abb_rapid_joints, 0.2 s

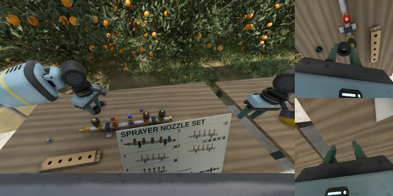R joints 96 80 -78 104 88 -90 24, 418 -479 167, 0 0 -100, 1 100 0, 51. L joints 106 53 -88 111 88 -91 128, 453 258 172, 0 1 -100, -94 34 0, 34. Torso joints 468. Base. Camera 153 0 567, 69 0 -72, 0 -100 0
T_ROB_R: MoveAbsJ [96.5,80.4,-78.5,104.4,87.8,-90.2,24.2], vmax, fine, tool0;
T_ROB_R: g_MoveTo 50.5;
T_ROB_L: MoveAbsJ [105.7,53.2,-87.8,111.2,88.2,-90.8,128.0], vmax, fine, tool0;
T_ROB_L: g_MoveTo 33.7;
Set_torso [467.7];
Set_base [0.0,0.0,0.0];

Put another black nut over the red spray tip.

T_ROB_L: MoveAbsJ [105.8,47.4,-87.6,113.0,88.2,-91.1,141.3], vmax, fine, tool0;
T_ROB_L: g_MoveTo 0.0;
Set_base [-0.1,0.0,0.0];
